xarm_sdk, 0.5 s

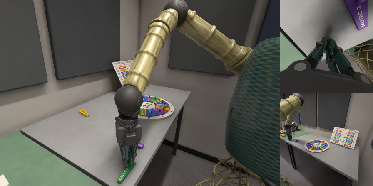R 533 295 25, -1 1 -100, -78 -63 0, 10. Camera 353 644 417, 36 -87 -33, -92 -40 5
arm.set_servo_cartesian([532.8, 294.8, 25.3, 179.9, 0.8, -51.2])
arm.set_gripper_position(80)

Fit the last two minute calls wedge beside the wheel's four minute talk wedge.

arm.set_servo_cartesian([544.8, 273.9, 81.0, 179.8, 0.7, -45.5])
arm.set_gripper_position(0)
